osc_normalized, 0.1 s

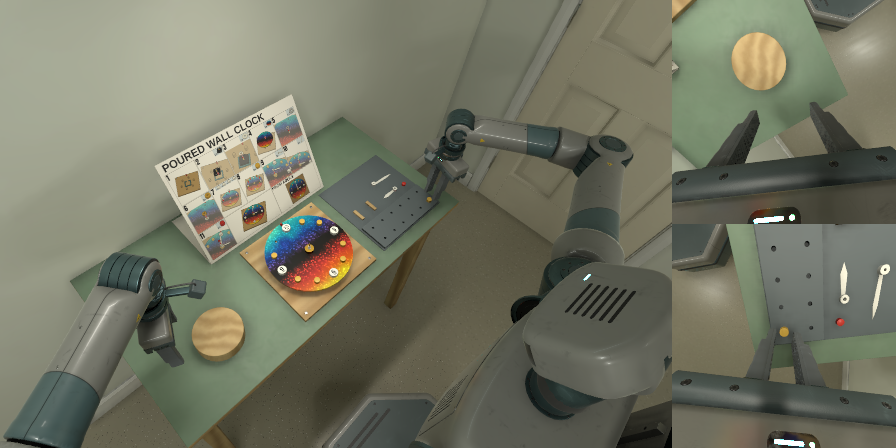R 482 -528 42, 0 0 -100, 96 -30 0, 25. L 586 285 155, 0 0 -100, -90 44 0, 80. Base. Camera 198 318 980, 35 -47 -81, -73 -68 8

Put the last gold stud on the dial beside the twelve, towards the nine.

[0.001, 0.000, -0.044, 0.000, 0.000, 0.000, 0.60, 0.000, 0.000, 0.000, 0.000, 0.000, 0.000, -0.25, 0.000, 0.000, 0.000]
